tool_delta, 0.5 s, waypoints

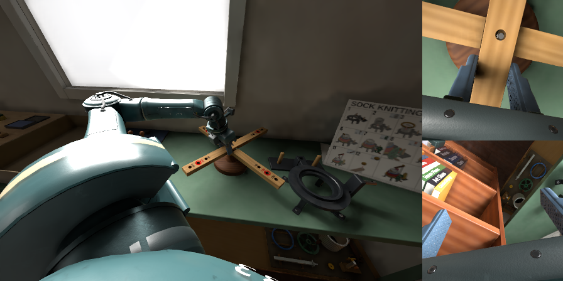R 449 73 -65, 0 100 0, -61 0 79, 110. L 61 374 453, 27 94 20, 62 0 -79, 36. Base. Head 52 36. Camera 478, 0 59 81, 100 0 0

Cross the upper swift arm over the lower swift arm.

R500500500 L498500505500500500465
